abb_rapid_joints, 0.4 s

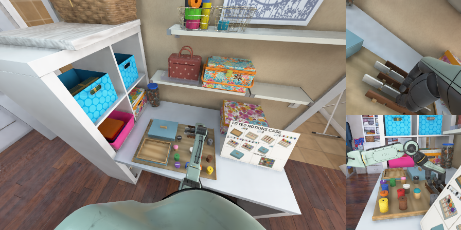R joints -15 18 83 1 -61 0, 697 184 47, 7 2 -100, 96 26 7, 1, tips 19 42 149, 22 70 150, 8 52 90, -13 48 80. Torso joints 656. Base. Head 33 46. Camera 98 43 877, 59 37 -72, 54 -84 0
MoveAbsJ [-14.7,18.2,83.4,0.6,-60.5,-0.2], vmax, fine, tool0;
g_MoveTo 0.5;
Set_thumb [19.4,41.7,149.0];
Set_index [21.6,70.2,150.0];
Set_middle [7.9,52.4,89.8];
Set_ring [-13.5,48.4,79.8];
Set_torso [655.9];
Set_base [0.0,0.0,0.0];
Set_head [32.6,45.9];

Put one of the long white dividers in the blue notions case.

MoveAbsJ [-14.7,18.0,82.3,0.5,-59.2,-0.2], vmax, fine, tool0;
g_MoveTo 0.6;
Set_thumb [19.4,50.5,149.1];
Set_index [22.5,63.3,150.6];
Set_middle [7.9,51.6,89.2];
Set_ring [-13.6,48.3,80.2];
Set_base [0.1,0.0,0.0];
